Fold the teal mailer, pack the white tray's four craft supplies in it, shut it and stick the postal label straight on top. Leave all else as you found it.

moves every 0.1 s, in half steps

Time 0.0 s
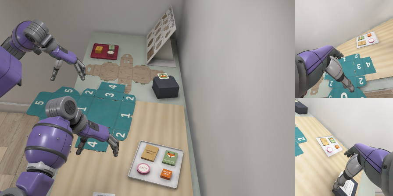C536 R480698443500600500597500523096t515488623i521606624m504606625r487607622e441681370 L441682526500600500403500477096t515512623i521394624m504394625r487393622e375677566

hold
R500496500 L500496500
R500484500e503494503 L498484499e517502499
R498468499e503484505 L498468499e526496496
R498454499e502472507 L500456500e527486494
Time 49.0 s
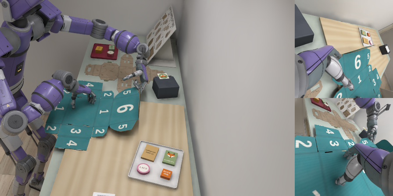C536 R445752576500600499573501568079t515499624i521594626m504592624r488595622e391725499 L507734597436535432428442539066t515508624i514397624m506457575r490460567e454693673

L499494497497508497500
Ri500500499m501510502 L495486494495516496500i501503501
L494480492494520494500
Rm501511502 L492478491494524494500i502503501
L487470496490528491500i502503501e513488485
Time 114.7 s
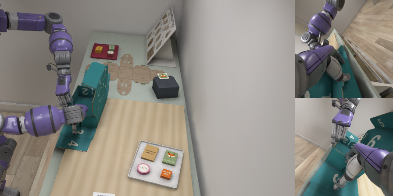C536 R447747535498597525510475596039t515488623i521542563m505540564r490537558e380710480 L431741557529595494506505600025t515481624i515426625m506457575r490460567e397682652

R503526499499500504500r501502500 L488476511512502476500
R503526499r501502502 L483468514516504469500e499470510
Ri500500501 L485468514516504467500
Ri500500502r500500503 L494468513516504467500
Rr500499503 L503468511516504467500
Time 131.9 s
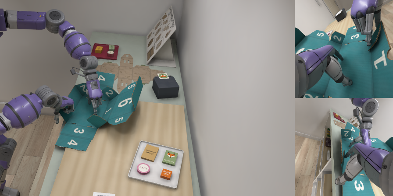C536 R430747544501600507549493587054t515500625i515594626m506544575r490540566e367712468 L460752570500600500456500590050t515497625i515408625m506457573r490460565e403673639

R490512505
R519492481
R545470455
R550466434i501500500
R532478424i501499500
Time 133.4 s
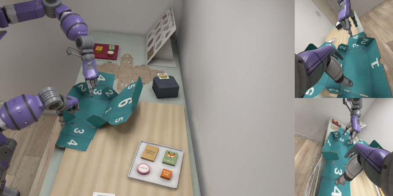C536 R440729522505599512541487590054t515500625i515594625m506544575r490540566e367702461 L455728576506600502464500593054t515501625i515406625m506457575r490460566e398657650

R585498535516474488500 L457466550504526480500
R589500536516474488500 L455466551506528481500
R589500536516474488500 L454468553506528481500e453488565
R584500532514476490500 L457470550505526483500e453490559
R552500520509484492500 L473482532503516490500
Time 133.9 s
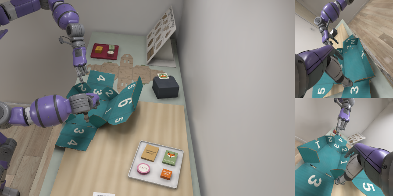C536 R464728533509595529515470594054t515500625i515594625m506544575r490540566e387701482 L444718589526597503489500599054t515500625i515406625m506457575r490460566e387653666

R520502508 L488496511501508498500
L498502499500502500500
hold
hold
hold
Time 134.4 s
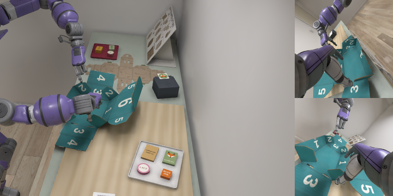C536 R465728533510595530514469594054t515500625i515594625m506544575r490540566e389700485 L443718590526596502490500600054t515500625i515406625m506457575r490460566e385654668

hold
R499502497 L498500499
R496502499 L497500501
L497500501
hold
hold
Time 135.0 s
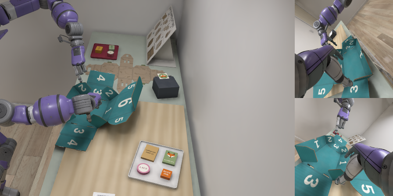C536 R465728533510595530514469594054t515500625i515594625m506544575r490540566e389700484 L443718590526597502490500600054t515500625i515406625m506457575r490460566e385654668

hold
Rt503501500i500502500
Rt529518500i502511498m499501514r500499505
Rt553545489i506531488m498525543r499504527
Rt552569470i508540478m497576545r495541552
Rt520578455i509534475m499605509r490594532
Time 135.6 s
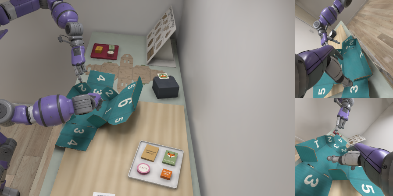C536 R465728533510595530514469594043t576555606i522631609m504594627r486561613e389700484 L443718590526597502490500600054t515500625i515406625m506457575r490460566e385654668

Rt489561461m500581482r493596500
Rr498560478
Rt491510494i501497503m501504497r502511493
Rt499496505i499463521m500476517r502493506
Rt498484516i496416509m500426520r503449520
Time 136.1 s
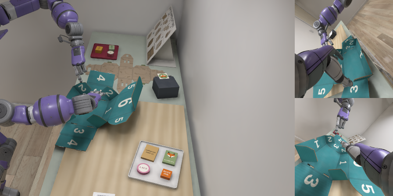C536 R465728533510595530514469594014t561597581i525618615m504634617r483633609e389700484 L443718590526597502490500600054t515500625i515406625m506457575r490460566e385654668

Rt487475521i495409467m501398481r506409493
Rt474474518i496443448m501420446r506413454
Rt479482509i499485460m501466447r502455441
Rt488487505r501491462
Rt497497500i500500495
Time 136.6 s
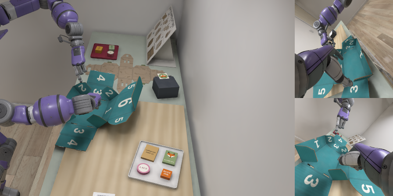C536 R464728533510595530514469594000t536567602i521542565m505539569r490538562e389700484 L443718590526597502490500600054t515500625i515406625m506457575r490460566e385654668

Rt499498500i500500498m500501494r501500495
Rt505489510
Rt501474517
Rt494473516
Rt488468513
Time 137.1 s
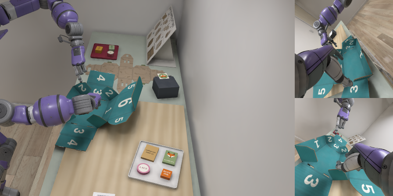C536 R464729533510595530514469594000t534542619i521542564m505540564r490538559e389700484 L443718590526597502490500600054t515500625i515406625m506457575r490460566e385654668

Rt484463509
Rt485462504
Rt489469499
Rt495481498
Rt498489498
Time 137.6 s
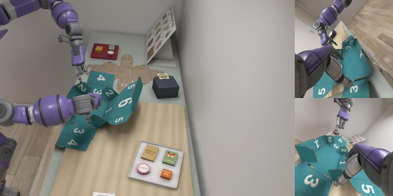C536 R464729533510595530514469594032t516494624i521542564m505540564r490538559e389700484 L443718590526597502490500600054t515500625i515406625m506457575r490460566e385654668

Rt499494499
Rt499495499
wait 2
R500502500t500499500 L475516473498508499500t500496500i500506500
R500506500 L451534449496516499500t500490500i500511500
R501508498 L439546435497520497500t500489500i500513500e518506483
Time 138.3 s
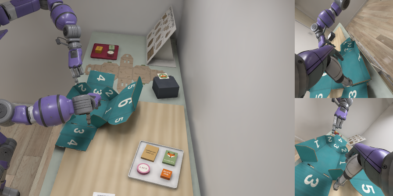C536 R464729533510595530514469594038t515488623i521542564m505540564r490538559e389701485 L438721585526596500495501600047t515496625i515412625m506457575r490460566e386655667

R501508498 L439548435497520497500t500489500i500512500e523502474
R502506501 L442548438497516497500t500490500i500505500e527498468
R502506501e501504503 L443554440496512499500t500492500i500505500e529502461
R502506501e500496500 L442558438496510499500t500499500i500505500m500500499e531518459
R502506501e500494500 L447560442496510499500t501488498i502518497m500500497r500500498e532542464
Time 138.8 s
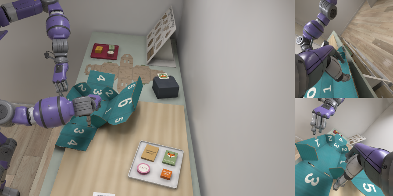C536 R465731533510595530514469594038t515488623i521542564m505540564r490538559e389701485 L424734569528596494509504600027t515483625i515425625m506457574r490460566e393656658

R502508501e499498502 L471566453498508499500t500498500i500501500m499500500r500499500
R500508500 L493568469t500489498i500507499m500500499r500500499
L505544485t499504500i499492501m500500502r500500501
L502518494498500499500
R500498500 L502500501t500506501
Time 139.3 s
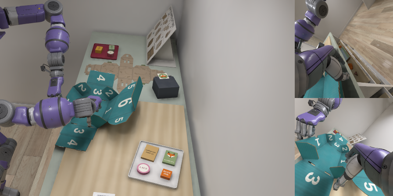C536 R465732533510595530514469594038t515488623i521542564m505540564r490538559e389701485 L420747561528596492512505599021t515478624i515428625m506457574r490460566e398666652

hold
hold
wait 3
L502498501
hold
hold
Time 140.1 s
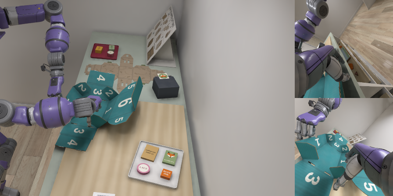C536 R465732533510595530514469594038t515488623i521542564m505540564r490538559e389701485 L420747562528596492512505599025t515481624i515426625m506457575r490460566e398666653

hold
R504532499
R509562499
R504566501 L507496498
R496542501 L518490497
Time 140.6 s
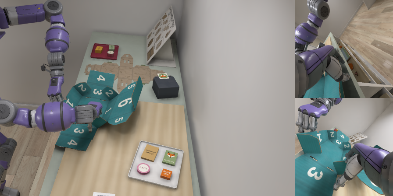C536 R466741533510595530514469594038t515488623i521542564m505540564r490538559e389704488 L421746562528596492512505599025t515481624i515426625m506457575r490460566e398665653

R480522502499500504500 L525488495
R470520501499500510500i500500499 L527490494
R467518504500500513500m500499502 L529490494
R467518506502502515500m501499503 L528492496
R469516507501502517500m501499504 L526492496
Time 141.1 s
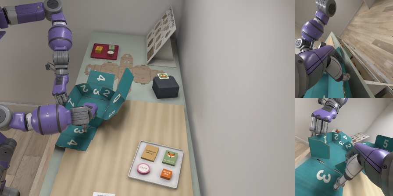C536 R459743534504595531516469594038t515488623i521542563m505540564r490538559e385707485 L427744560528596492512505599025t515481624i515426625m506457575r490460566e399662650

R469516507501500517500 L525492495e505502491
R469516505501500517500m500500502 L524494497e502498492
R467516504499500516500m499501500 L522494496e501502496
R472518504494498513500m499501498r499500500 L522492496i499500501
R473524506491498508500 L520498496
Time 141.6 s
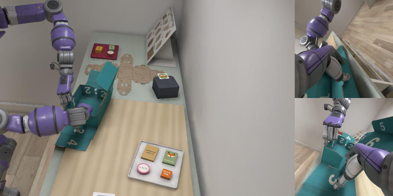C536 R451745536493595531519471594038t515488623i521542563m505540566r490538558e382709483 L432742560528596492512505599025t515481624i516426625m506457575r490460566e400664648

R483522501490498497500m500500498 L516494497500500500500
R488524498490498491500 Li499499500
R492528498
R496530501496500501500 L501498504
R498528499r501500500 L487490527499502496500i499498499
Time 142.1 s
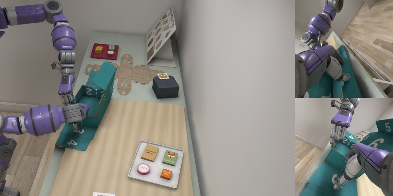C536 R449747536500597526517475595038t515488623i521542563m505540564r489538558e380711480 L434741559528596492513505599025t515481624i515426626m506457575r490460566e400664648

R500528500497500503500r502500500 L473480554498506493500
Rr502501501 L478474579498512487500e451494585
Ri499500501r502501502 L491474596495518482500i500501500e436512597
R499528497i499501502r501501503 L505476600494522477500
Ri499501503r499500503 L508476601494522477500
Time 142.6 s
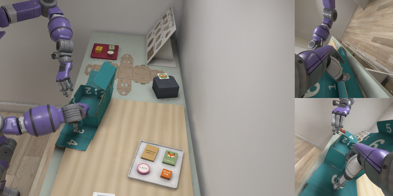C536 R449747537501597526516474595038t515488623i520542563m505540564r492538559e379712480 L430735579540590485525506597025t515481624i515425625m506457575r490460566e386666669

Ri499501504r498499503 L512480602495522475500
Ri500500504r497499502 L515488601495522475500e422530562
Ri500499502r498499499 L521498601495522475500
Ri501498500r500499497 L527506601495522475500
Ri501498497r502500495 L530518599495522475500
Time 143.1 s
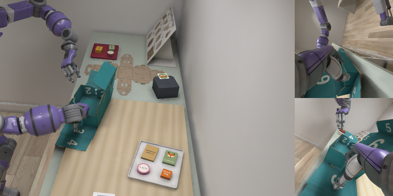C536 R450747537501597526516474595038t515488623i520542566m505540564r488537560e379711480 L434731605554579471543503590025t515481624i515425625m506457574r490460566e367674684

Ri502499495r503501494 L534520599495522475500
Ri501501495r503501495 L535522597495522475500e481516509
R498528493498502508500i500502497r504501497 L539524596497522476500e493518502
Ri498502500r502500501 L546530575497516482500e514530490
Ri498502504r500499506 L549534551499510489500e525538481
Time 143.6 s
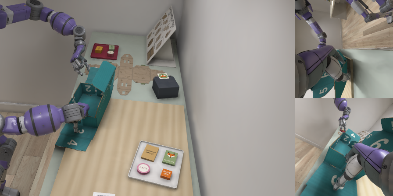C536 R449747537501597526516475595039t515488623i521543560m505540564r493539554e379712480 L443737628562566458559497581025t515481624i515425625m506457574r490460566e363681686

Ri497501507r497498507 L536526526e519526485
Ri498500507r497499508
Ri500500507r497500507
Ri502499505r498501504
Ri502498501r499502498
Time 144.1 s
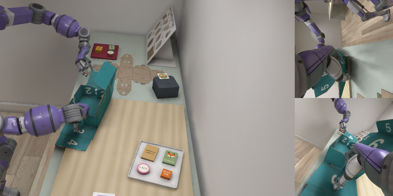C536 R450747537501597526517474595039t515488623i520543568m505540564r488537564e379712480 L447740631563565457560495580025t515481624i515425625m506457574r490460566e366684684

Ri502497497r502501493
Ri503498494r503501493 L504502499
Ri502500493r503501493 L507502498
Ri500501494r504500494
Ri497503497r503498496
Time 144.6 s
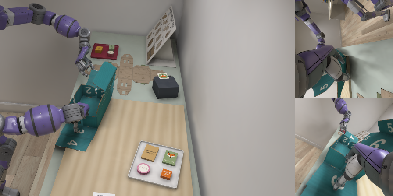C536 R450747538501597526516474595038t515488623i523541560m505540564r491540555e379712480 L447740632563565457560495580025t515481624i515425625m506457574r490460566e366684684

Ri497503501r502496500 L503502499
Ri497502505r498497504
Ri498500507r496498508
Ri500500507r496499508
Ri502500507r497501507
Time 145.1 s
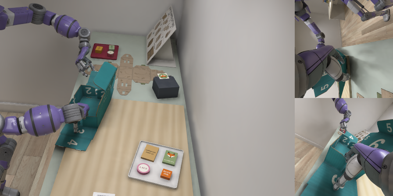C536 R449747537501597525516475595039t515488623i519543563m505540564r490536558e379712480 L447740631563565457560495580025t515481624i515425625m506457574r490460566e366684684

Ri503499507r499503505
Ri502498505r501505501
Ri502497501r503503497
Ri501498496r503502494
Ri499500493r503500494
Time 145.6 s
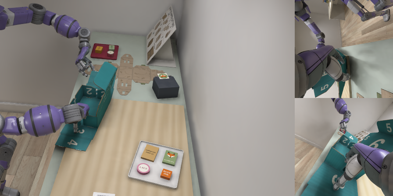C536 R449747537501597526516474595038t515488623i523540566m505540564r490541560e379712480 L447740631563565457560495580025t515481624i515425625m506457574r490460566e366684684

Ri497501493r504498495
Ri497502495r503495497
Ri497503498r501495498
Ri499503503r497495501
R498526493i501500505r497497505
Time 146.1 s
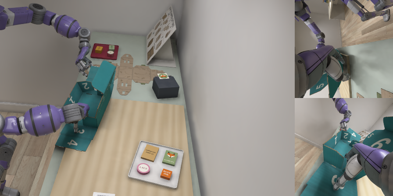C536 R450747537501597525516475595039t515488623i518544559m505540564r492535555e379712480 L447740631563565457560495580025t515481624i515425625m506457574r490460566e366684684

Rr496500507
Rr497503505
Ri501499500r498506503
Rr501506502
Rr503505500
